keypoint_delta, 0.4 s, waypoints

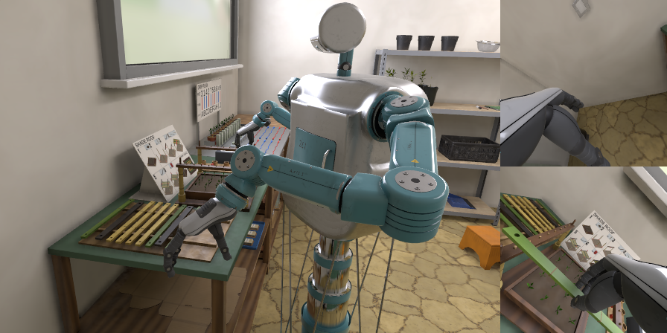R -14 432 1525, 0 100 0, -99 0 14, 14, tips 15 31 126, 23 60 126, 3 60 127. L -91 404 601, 0 100 0, 91 0 41, 96, tips 15 12 123, 21 -106 124, 4 -106 125. Base. Camera 1456, 1 32 95, 100 -3 0

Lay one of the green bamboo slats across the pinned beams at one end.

R497502500488500502516500498t500507498i500496499m500496499 L500500500 B500500500
